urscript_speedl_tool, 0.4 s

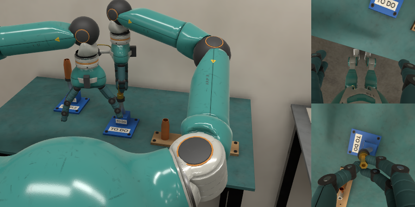R -99 506 978, 0 100 -1, -10 1 100, 0, tips 0 -10 145, 12 12 146, -12 2 144. L -168 510 818, 0 100 0, 100 0 5, 126, tips 0 75 145, 12 -74 147, -12 -74 147. Base. Camera 1502, 1 50 87, 100 -1 0

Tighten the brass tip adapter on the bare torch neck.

speedl(in_tool([0.007, -0.011, -0.001, 0.00, 0.01, 2.14]), a=5) # right
rq_move(255) # right
set_thumb([0.000, -0.002, -0.001]) # right
set_index([0.000, -0.001, -0.002]) # right
set_middle([0.000, 0.000, -0.002]) # right
speedl(in_tool([0.000, 0.000, 0.000, 0.00, 0.00, 0.00]), a=5) # left
rq_move(0) # left
set_thumb([0.000, 0.000, 0.000]) # left
set_index([0.000, 0.000, 0.000]) # left
set_middle([0.000, 0.000, 0.000]) # left
set_base([0.000, 0.000, 0.000])
